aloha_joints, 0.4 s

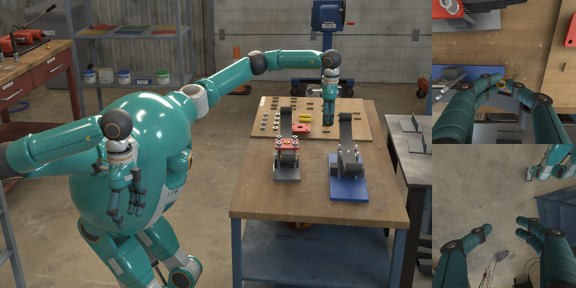R joints 115 136 -62 122 121 -108 -71, 267 -460 233, 0 0 -100, 0 100 0, 40, tips 0 -29 145, 12 28 146, -12 28 146. L joints 112 95 -76 79 -78 97 114, 520 492 152, 0 1 -100, -23 97 1, 6, tips 0 10 145, 12 -11 146, -12 -15 147. Torso joints 382. Base. Camera 917 -1311 886, -40 82 -41, 91 42 -4
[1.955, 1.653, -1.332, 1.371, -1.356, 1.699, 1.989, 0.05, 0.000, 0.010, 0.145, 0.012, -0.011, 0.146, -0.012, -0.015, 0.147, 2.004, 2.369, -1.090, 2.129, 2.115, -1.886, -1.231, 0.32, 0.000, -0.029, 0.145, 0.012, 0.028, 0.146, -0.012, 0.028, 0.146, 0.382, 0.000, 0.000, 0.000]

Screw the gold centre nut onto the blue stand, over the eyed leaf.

[2.051, 1.354, -1.314, 1.180, -1.404, 1.772, 2.527, 0.00, 0.000, -0.001, 0.140, 0.012, 0.000, 0.141, -0.012, -0.005, 0.144, 2.004, 2.370, -1.091, 2.128, 2.115, -1.886, -1.232, 0.32, 0.000, -0.029, 0.145, 0.012, 0.028, 0.146, -0.012, 0.027, 0.146, 0.382, 0.000, 0.000, 0.000]
